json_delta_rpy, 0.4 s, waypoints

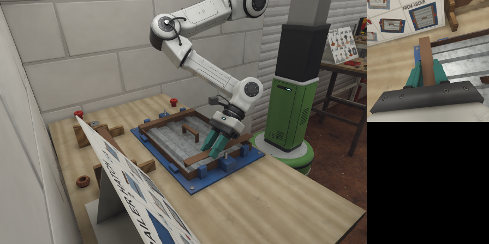R 719 248 73, 71 5 -70, -1 -100 -7, 30. Base. Camera 1095 696 493, -47 -74 -48, -83 55 -4

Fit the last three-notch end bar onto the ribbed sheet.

{"arm": {"position": {"x": 0.3, "y": -0.7, "z": -9.0}, "rotation": {"roll": -0.4, "pitch": 0.1, "yaw": 0.5}, "grip": 0.00}, "base": {"forward": -0.1, "left": 0.0, "turn_left": 0.0}}
